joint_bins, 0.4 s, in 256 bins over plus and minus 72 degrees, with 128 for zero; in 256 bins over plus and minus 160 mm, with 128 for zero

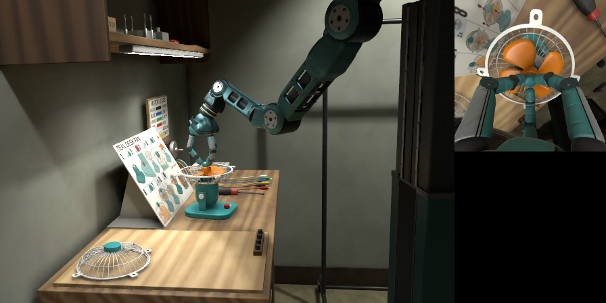R joints 50 37 76 29 -86 135, 464 -376 181, 0 0 -100, -100 0 0, 21, tips 0 -18 151, 15 9 150, -18 10 151. Torso joints 817. Base. Camera 383 1102 495, 1 -98 -19, -100 0 -3

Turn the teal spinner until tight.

130 134 117 140 116 99 30 128 129 128 127 127 128 128 128 128 128 128 128 128
